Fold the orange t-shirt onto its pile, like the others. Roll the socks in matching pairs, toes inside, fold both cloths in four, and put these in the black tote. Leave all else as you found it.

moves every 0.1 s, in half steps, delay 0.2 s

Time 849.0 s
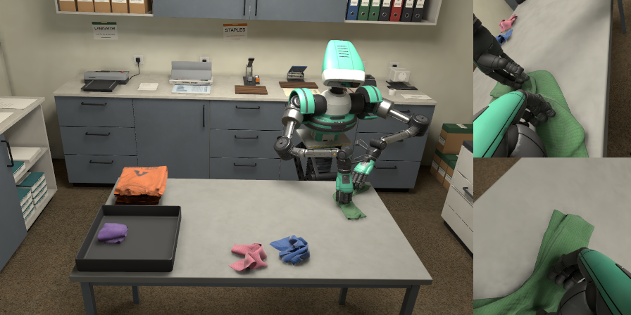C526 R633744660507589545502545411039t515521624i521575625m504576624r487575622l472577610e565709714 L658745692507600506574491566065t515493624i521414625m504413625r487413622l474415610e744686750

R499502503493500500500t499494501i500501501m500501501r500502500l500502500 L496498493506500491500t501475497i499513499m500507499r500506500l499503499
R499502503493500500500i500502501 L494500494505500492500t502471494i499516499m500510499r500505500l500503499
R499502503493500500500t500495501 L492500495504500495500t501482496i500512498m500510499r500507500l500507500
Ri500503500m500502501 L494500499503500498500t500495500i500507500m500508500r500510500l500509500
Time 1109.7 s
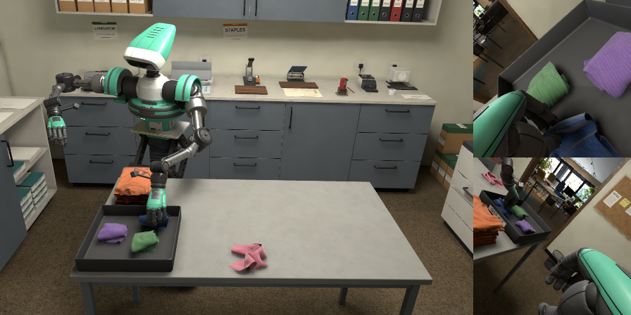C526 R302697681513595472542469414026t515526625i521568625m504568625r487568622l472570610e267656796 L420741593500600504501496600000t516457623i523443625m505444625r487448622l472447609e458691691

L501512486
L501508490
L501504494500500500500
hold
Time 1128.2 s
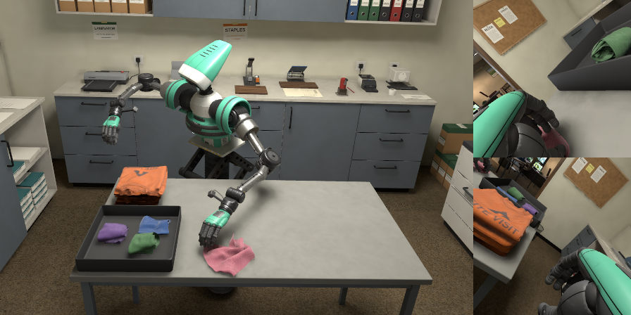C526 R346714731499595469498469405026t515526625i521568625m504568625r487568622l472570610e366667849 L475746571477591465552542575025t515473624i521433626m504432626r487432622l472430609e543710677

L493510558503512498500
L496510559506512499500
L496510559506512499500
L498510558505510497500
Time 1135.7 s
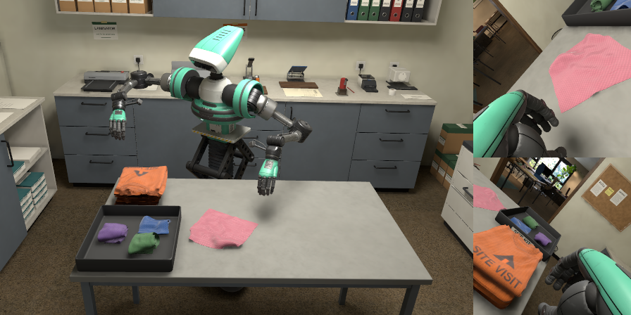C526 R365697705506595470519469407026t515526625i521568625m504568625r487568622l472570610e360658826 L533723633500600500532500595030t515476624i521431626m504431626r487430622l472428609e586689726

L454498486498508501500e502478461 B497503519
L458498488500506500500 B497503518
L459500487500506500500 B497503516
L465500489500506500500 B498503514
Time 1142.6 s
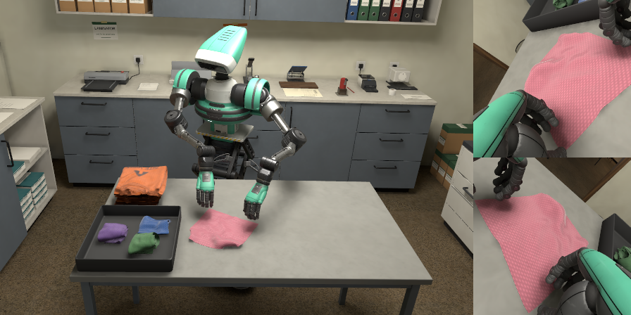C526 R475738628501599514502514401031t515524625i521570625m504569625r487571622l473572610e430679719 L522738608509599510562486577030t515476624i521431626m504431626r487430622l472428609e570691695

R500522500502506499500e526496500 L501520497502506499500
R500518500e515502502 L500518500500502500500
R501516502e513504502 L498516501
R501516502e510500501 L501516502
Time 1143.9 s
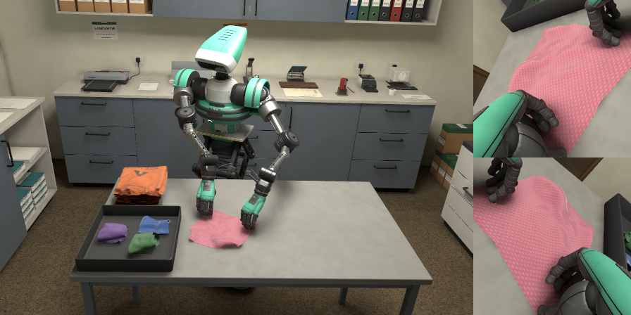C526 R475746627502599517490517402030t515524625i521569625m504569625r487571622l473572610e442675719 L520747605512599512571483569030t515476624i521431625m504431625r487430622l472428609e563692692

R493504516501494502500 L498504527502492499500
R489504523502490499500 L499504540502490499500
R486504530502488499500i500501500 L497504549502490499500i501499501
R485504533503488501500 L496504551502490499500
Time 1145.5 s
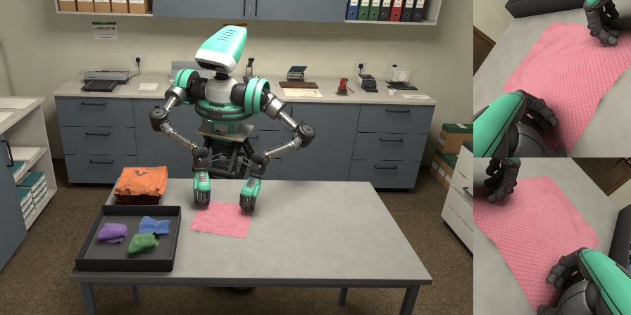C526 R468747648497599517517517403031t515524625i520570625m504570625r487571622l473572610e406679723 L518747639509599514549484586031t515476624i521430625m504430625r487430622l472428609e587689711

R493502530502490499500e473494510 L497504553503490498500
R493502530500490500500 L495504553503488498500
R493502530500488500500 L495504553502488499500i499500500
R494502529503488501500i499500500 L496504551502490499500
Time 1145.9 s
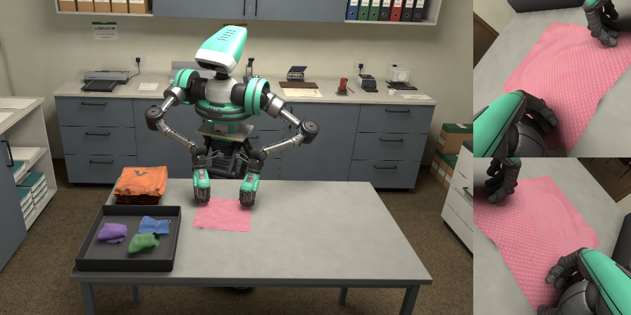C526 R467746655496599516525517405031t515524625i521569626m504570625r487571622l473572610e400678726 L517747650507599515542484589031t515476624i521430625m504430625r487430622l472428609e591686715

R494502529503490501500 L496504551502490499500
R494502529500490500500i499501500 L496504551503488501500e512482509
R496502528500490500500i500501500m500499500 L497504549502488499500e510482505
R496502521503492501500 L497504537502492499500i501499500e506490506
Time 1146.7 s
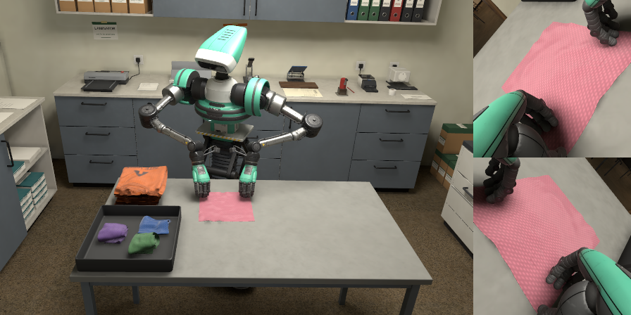C526 R465746666493598516538517409031t515524625i521570626m504569625r487571622l473572610e392677730 L515747668505599515529484594031t515476624i521430625m504430625r487430622l472428609e596679719

Li500500501
hold
L500504500502500499500
R497502499 L498504501 B500500502
R493502500500502500500i500501500 L496504500502502499500 B500500504
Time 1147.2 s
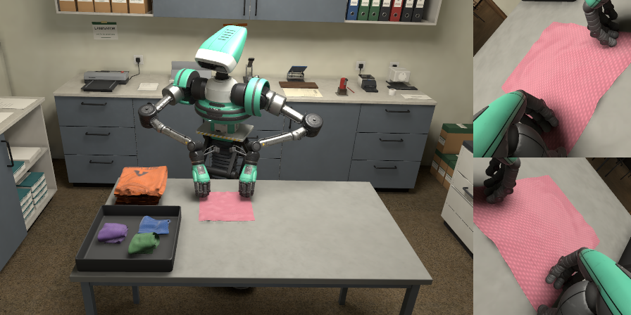C526 R465746666493599516539517409031t515524625i521570625m504570625r487571622l473572610e392678730 L515747668504599516529484594030t515476624i521431625m504431625r487430622l472428609e596679719

R491500501 L492504498i501498500m500498500 B500500506
R487500501500504500500 L489504497502502499500 B499500507
R484500500500504500500 L485504495502504499500 B499500509
R480502503500506500500 L481504495502506499500 B499500512
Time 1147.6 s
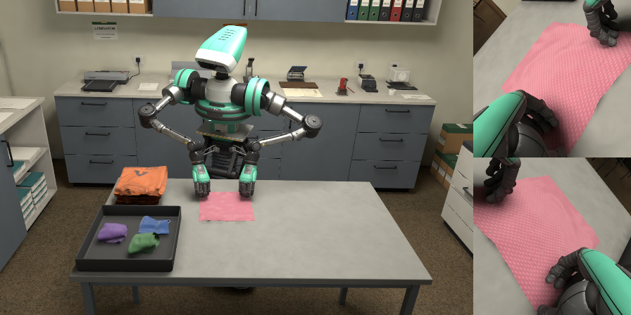C526 R465747666493599516539517409031t515524625i521570625m504570625r487571622l473572610e391678730 L515747668505599516528483594030t515476624i521431626m504431625r487430622l472428609e596681720

R478502502501506502500 L478504495500506500500i500498501 B500501514
R475500501501506502500 L475504494500506500500 B500501515
R473502502500506500500 L474504492502506499500 B499500517
R469502503500508500500 L471504492502508499500 B499500519
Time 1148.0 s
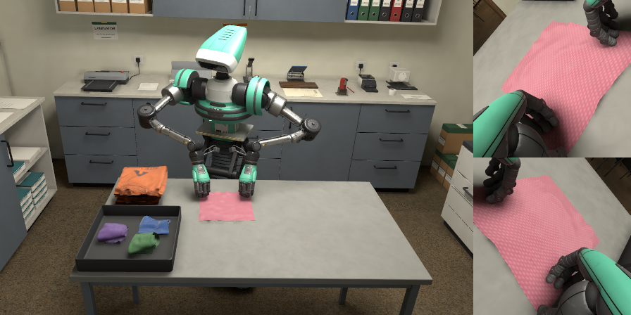C526 R465746666493598516538517409031t515524625i521570625m504570625r487571622l473572610e390677728 L515747668505599516529483594030t515476624i522431625m504430625r487430622l472428609e595688724

R465500505502508499500i499501501 L469504491500508500500 B499501520
R467500504502508499500 L466504490500508500500i499497500 B499501521
R467502504501508502500 L466504490502508499500 B499500522
R463502504501510502500e476492515 L465504489502510499500 B499500523
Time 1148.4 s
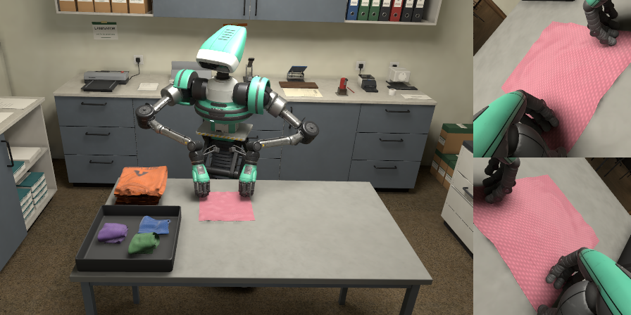C526 R465746666494599516539517409031t515524625i521570626m504570625r487571622l473572610e389677727 L515747668505599516528483594030t515476624i521431626m504430625r487430622l472428609e593695729

R461502505500510500500e474492516 L462504488500510500500 B499501523
R460502503500510500500i501501500e473494517 L462504488500510500500 B498501523
R461502505501510502500 L462502488500510500500i500497501 B498500524
R461502505501510502500 L463502490502510499500 B499500525
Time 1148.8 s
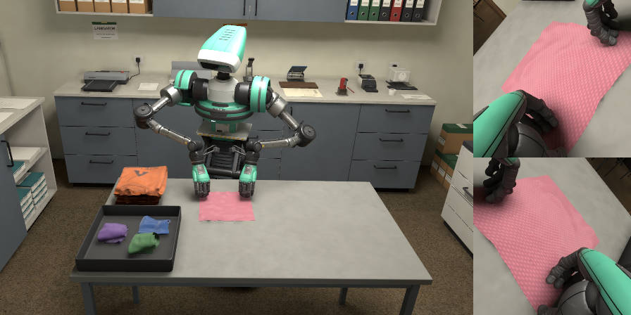C526 R465746666494599516538517409031t515524625i520570626m504570625r487571622l473572610e388676724 L515747668505599516529483594030t515476624i520431625m504430625r487430622l472428609e591699731

R461502505500510500500 L460504489502510499500i501497501 B499501524
R460502503502510499500i500501500 L462504488500510500500m501500500 B499501523
R463502504503508501500 L465504489500508500500i501497500 B499500523
R463502504501508502500 L465504489502508499500 B499500523
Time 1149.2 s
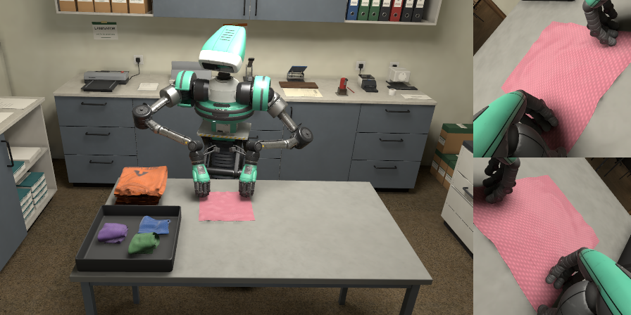C526 R465746666493599515538517409031t515524625i521569626m504570625r487571622l473572610e386676722 L515747668505598517529483594031t515476624i521430626m504430625r487430622l472428609e588703735

R463502504500508500500i500501500 L463504490502508499500m500501500 B499501522
R465502505500508500500 L466502490500508500500m499500500 B499501521
R469502503500508500500i500501500 L470502490500508500500 B499500520
R472502503501508502500 L471502492500508500500 B499500518
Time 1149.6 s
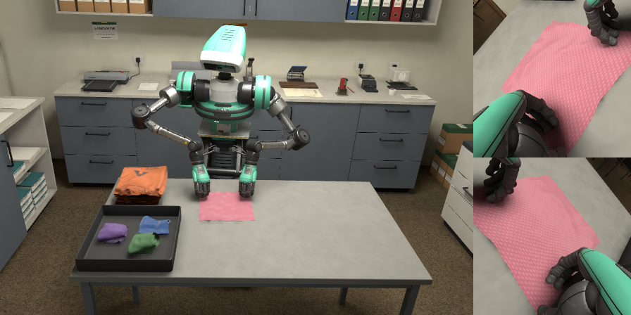C526 R465746666494599516539517409031t515524625i521570625m504570625r487571622l473572610e385675719 L515747668505598517528483594031t515476624i521430625m505430625r487430622l472428609e585706737

R473502502501508502500 L474502492499506498500i499498501 B499500517
R476502503500506500500e486490511 L476502491500506500500 B499501515
R478502502500504500500 L480502494502506499500 B499501514
R482500502500504500500 L482504494502504499500 B499500512
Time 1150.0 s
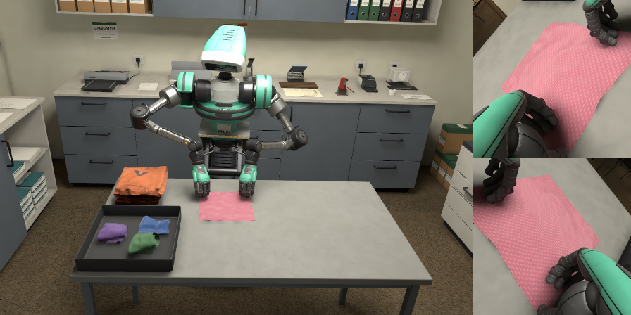C526 R465746666493598516538517409031t515524625i521569625m504570625r487571622l473572610e384675717 L515747669505599516528483594031t515476624i521429625m504430625r487430622l472428609e583708740

R487502501 L487504494500504500500i500499500 B499500510
R487502501502504499500 L489504497 B500500507
R491500501i500502501 L492504498 B500500505
R496502500m500501501 B500500503
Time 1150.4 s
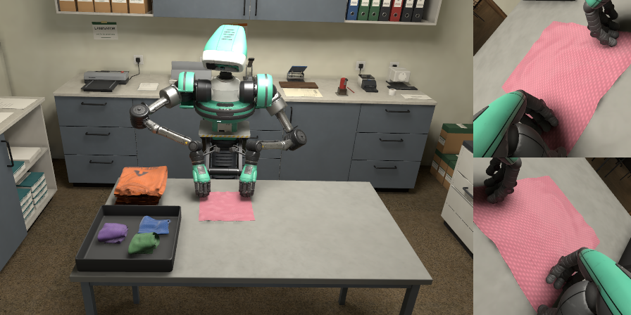C526 R465747666493599515539517409031t515524625i521570625m504570625r487571622l473572610e384673716 L515747669505599516529483594031t515476624i521430626m504430625r487430622l472428609e581709741

hold
R500502500 L500502500
hold
R500502500501500502500 Li501499500
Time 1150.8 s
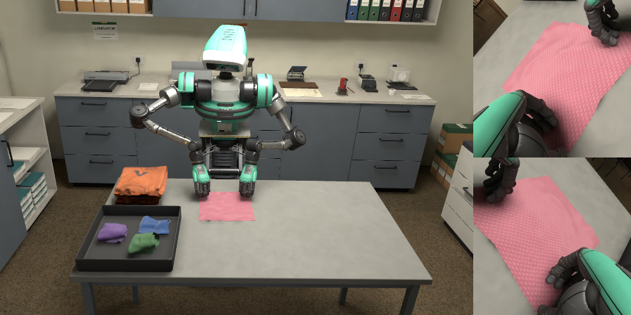C526 R465746666494599516539517409031t515524625i521570626m504570626r487571622l473572610e384673716 L515747669505599516528483595031t515476624i521430625m504430625r487430622l472428609e581709742

hold
Ri501502500
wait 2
R500500500m500501500 L500500500 B496500500
Ri500501500 B484500500
B469500500
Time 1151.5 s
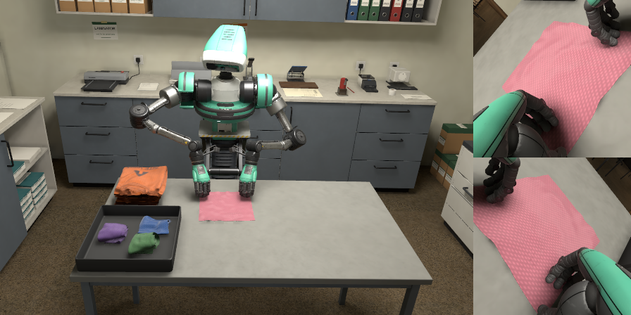C526 R465746666493598516538517409031t515524625i522570625m504570626r487571622l473572610e384673716 L515747669505599516528483594031t515476624i521430625m504430625r487430622l472428609e581709742

Li500499501 B455499500
Ri499501500 Lm500500501 B446499500
B445499500
Li500501500 B451500500
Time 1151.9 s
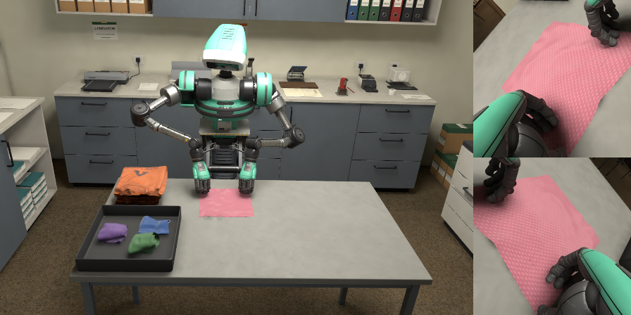C526 R464746680493598516538518409032t515524625i521571625m504570625r487571622l473572610e383673734 L514747682504599516528483594031t515476624i521429626m504430625r487430622l472428609e580709759

Ri500499500 B462500500
Rm500499500 Lm500500499 B477500500
hold
hold
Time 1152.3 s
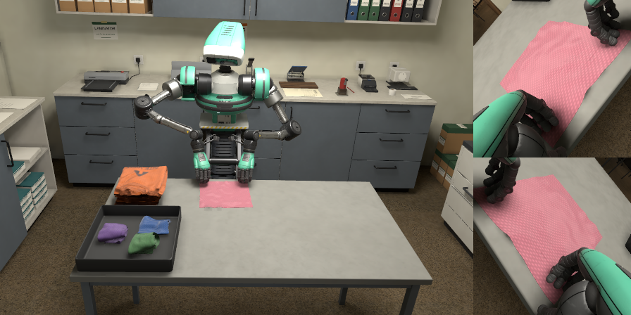C526 R463746701493598516538517409032t515524625i521571625m504571626r487571622l473572610e382673751 L513747704505599516528483595031t515476624i521430626m504430626r487430622l472428609e579709776

hold
hold
Rm500501500
Li500497500
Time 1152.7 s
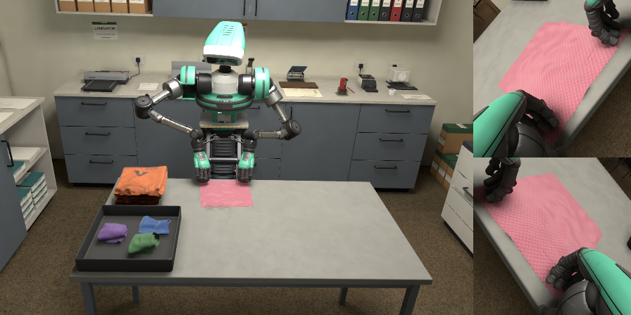C526 R463746700493598516539518409030t515524625i521569625m504569625r487571622l473572610e382673750 L513747702505599517528483594029t515476624i521433625m504430625r487430622l472428609e579709776

hold
Li499499500
hold
hold
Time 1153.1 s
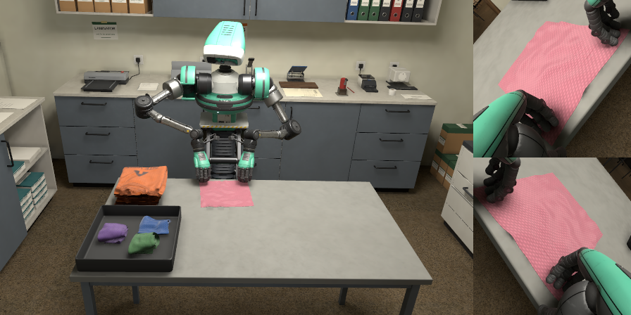C526 R463746701493598516539518409031t515524625i521570625m504570625r487571622l473572610e382673751 L513747703505599516528483594030t515476624i521431625m504430625r487430622l472428609e579709776

R501494497 L501494497502500499500i500498500
R502488492503500501500 L500488493503502498500
R502486485504500502500 L502486487504502500500
R503488477505500504500 L501488483506500499500i500501500
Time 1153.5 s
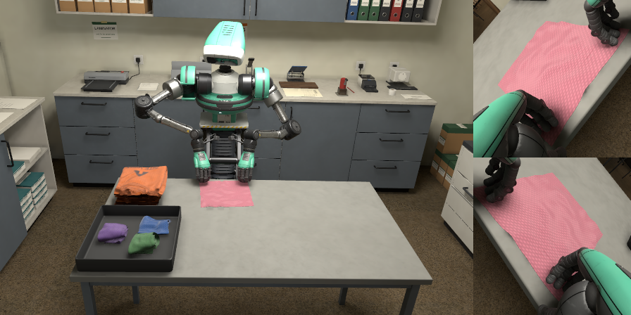C526 R463746701493598516539518409031t515524625i521570625m504570625r487571622l473572610e382673751 L514747703505598517528482594031t515476624i520430625m504430625r487430622l472428609e579709776

R502492468507496503500 L503492477506496499500
R502496461506494501500 L500498474506494499500
R502500468503494501500 L499500479503494498500
R500502481503494501500 L500502488502496499500
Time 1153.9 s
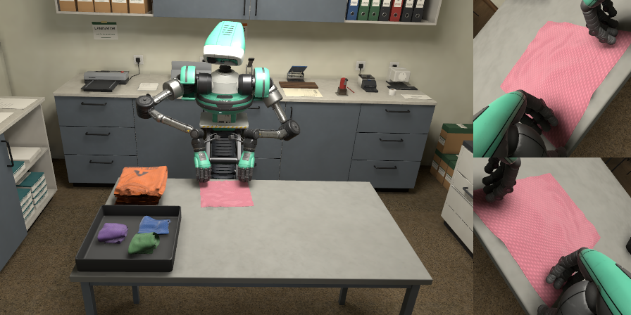C526 R464744696491598520539522411031t515524625i521570625m504570625r487571622l473572610e385672748 L514744700506598521527478594031t515476624i521430625m504430625r487430622l472428609e577708772

R500508493 L501506494
R501512497 L502512499
R501514502 L500514500
R500510500 L500510500
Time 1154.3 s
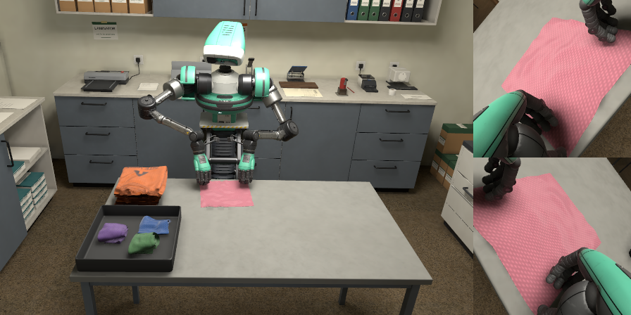C526 R464745691490597522542524413031t515524625i521570625m504570625r487571622l473572610e388672746 L514745696506597523524476594031t515476624i521430625m504430625r487430622l472428609e574708769

L500506500
R498504501
L501504502502500499500i501499500
Li501499501
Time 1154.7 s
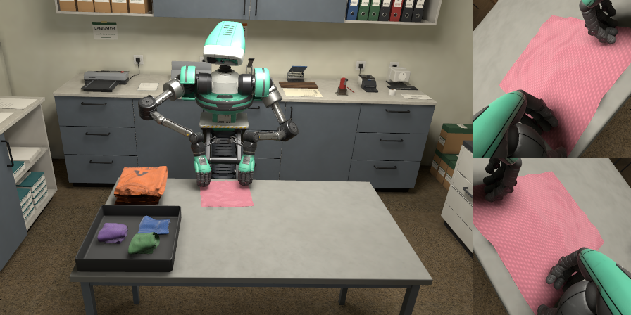C526 R464746691490597522543524413031t515524625i521569625m504570625r487571622l473572610e388673746 L514747696506597523524477594030t515476624i520431625m504430625r487430622l472428609e574708770

hold
Ri501501501 Lm500500501
L499504503
R499502506501502502500 L499504506i500497500
R499504514 L500504512502502499500
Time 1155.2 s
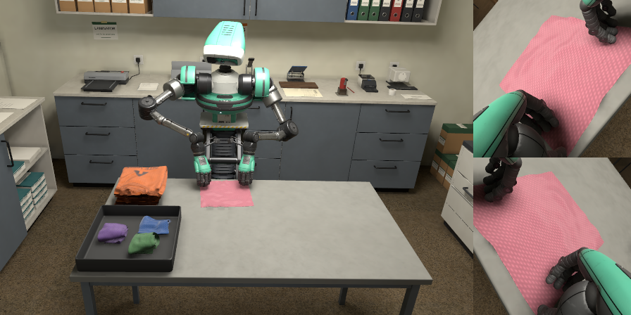C526 R464746691490597521542524413030t515524625i521569625m504570625r487571622l473572610e388673746 L514747696506597523524476594030t515476624i521432625m504431625r487430622l472428609e574708770

R499504522501504502500i500502500 L500504516m500499500
R499504529500504500500 L501504521502504499500
R497504530500504500500 L502504522502506499500
R497504530503504501500 L502504522
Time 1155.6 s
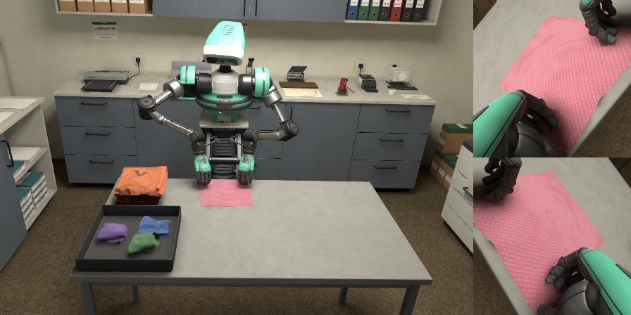C526 R464746695490597521540523411031t515524625i521569625m504570625r487571622l473572610e387673747 L514747699506597523526476594031t515476624i521430625m504430625r487430622l472428609e575708771

R499504529503506501500e491496505 L501504521500504500500
R500504531 L501504521500506500500i500499501
R500504531501504502500 L501504521503506501500
R499504529501504502500 L501504521503504501500
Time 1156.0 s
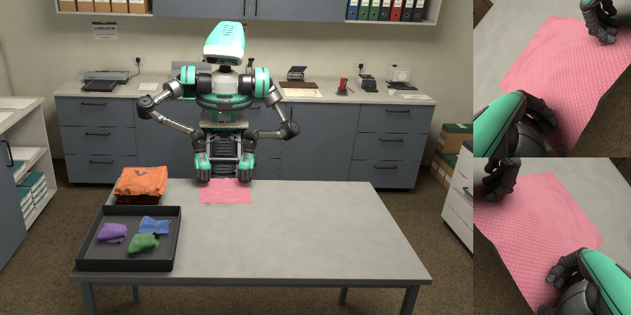C526 R464746701491597522537524410031t515524625i521570625m504570625r487571622l473572610e384672749 L514747703507597522529477593031t515476624i521430625m504430625r487430622l472428609e578708774

R499504524501504502500i499502501 L502504518502504499500
R499504517 L501504513
R499504510502502499500 L501506509
Ri500501500 L500506504
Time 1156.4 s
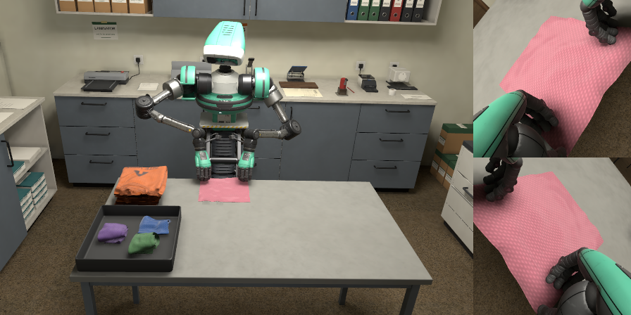C526 R464746705491597522535523409031t515524625i521570626m504570625r487571622l473572610e383673750 L514747706508597522532477592031t515476624i521430626m504430625r487430622l472428609e579708775

Li500499500
Ri501501500
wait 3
R495498508494500499500t500498500i501503500m500502500r500501500l500502500 L502500508496498500500t500502500i501497500m500499500r500498500l500498500
R491494512488502496500i500504500r500502500 L503496512488496503500t500503500i501496500m500498500r500497500l500497500
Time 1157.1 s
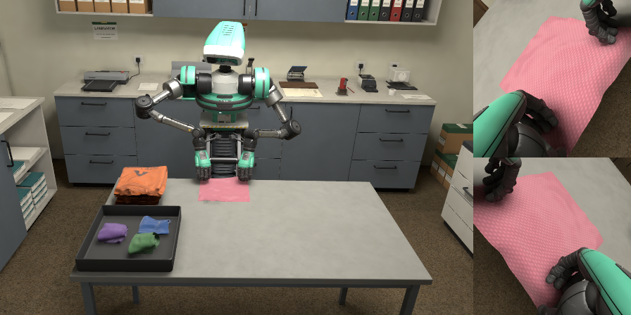C526 R464746706492597522535523409031t515524625i521570625m504570625r487571622l473572610e383673750 L514747707508597522532477592031t515476624i521430626m504430625r487430622l472428609e579708776

R489488516480502494500t500496500i500505500m500504500r500504500l500504500 L504488518480494505500t500504500i500495500m500496500r500496500l500496500
R486484520474502492500t500498500i500501500m500502500r500502500l500502500 L504484521475492508500t500502500i500498500m500498500r500498500l500498500
R488484522472504489500t500495500i500503500m500505500r500504500l500505500 L505486523472490508500t500505500i499497500m500495500r500495500l500496500
R488490519472504489500t500498500i500501500m500502500r500502500l500502500 L505490520470490509500t500503500i500499500m500498500r500498500l500498500
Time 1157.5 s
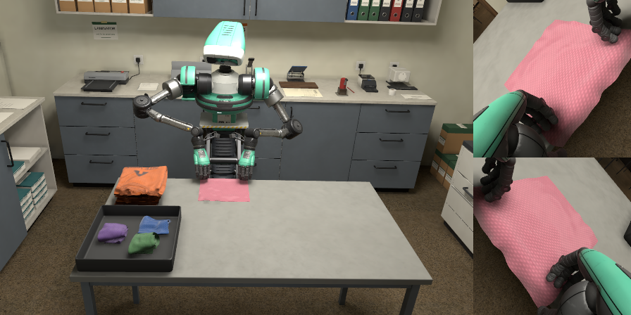C526 R462745708495599511534512407038t515521625i521575625m504573625r487574622l473575610e377673756 L515745709504599511529488595038t515479624i521426626m504427625r487427622l472424609e584708783

R491496515472502489500t501495500i500504500m500504500r500505500l500504500 L503496517470492509500t500505500i500497500m500496500r500496500l500496500
R494502513472500489500t501498500i500501500m500501500r500502500l500501500 L502502515469494507500t500502500i500499500m500498500r500498500l500498500
R494506513470500490500t500496500i500503500m500503500r500503500l500503500e484510531 L503506512469498507500t501503500i500497500m500496500r500496500l500496500
R494510513470500490500t500498500 L503510512469500507500m500498500r500498500l500498500
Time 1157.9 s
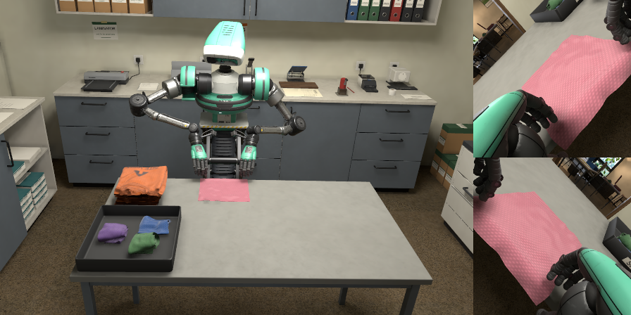C526 R460743710503600492532492406043t515518625i521576626m504576625r487577622l473579610e372674763 L515743712498600492524508597044t514483624i521424626m504424625r487424622l472422609e589708792

R496512512470500490500t500497500i500503500m500503500r500503500l500503500 L503512512469500507500t500503500i500497500m500497500r500497500l500497500e512492551
R497516511470500490500 L503514512469500507500t500502500
R496516509468500489500t500498500i500502500m500503500r500502500l500502500 L504516510469500507500t500503500i500498500m500498500r500498500l500498500
R496516509468500489500t500498500i500502500r500502500l500502500 L502518508469498507500i500498500r500498500
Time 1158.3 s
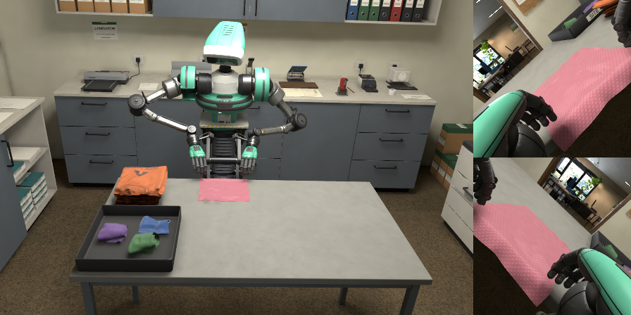C526 R460744712510595471531469410050t515514625i521579625m504579625r487580622l473582610e369677770 L515745714493595469522531592050t515485624i521421626m504420625r487420622l472418609e592707804

R498516508470500490500t500498500i500502500m500502500r500502500l500502500 L502516508469498507500t500502500i500498500m500498500l501498500
R498514508470500490500 L503514505468500505500
R499512506470500490500 L502512503468500505500e455520565
R499510503469500488500 L504512502468498505500l500501500e446522561
